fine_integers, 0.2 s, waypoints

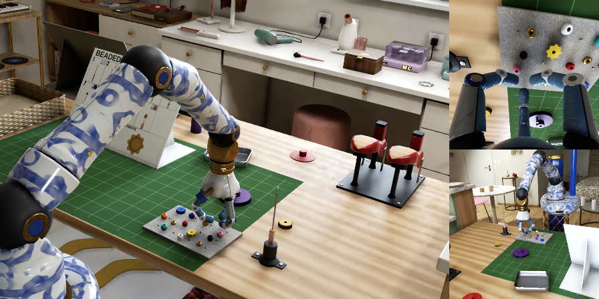R 577 -182 41, 1 0 -100, 65 76 0, 20, tips 0 -18 132, 16 9 131, -15 9 131. Camera -620 -546 815, 87 26 -42, 32 -95 7
57693,-18200,4066,10802,29353,3,2008,0,-1827,13170,1578,935,13134,-1528,854,13138

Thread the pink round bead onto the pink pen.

56589,-19158,4018,10295,29531,10,2149,0,-1906,13258,1672,925,13224,-1604,953,13230
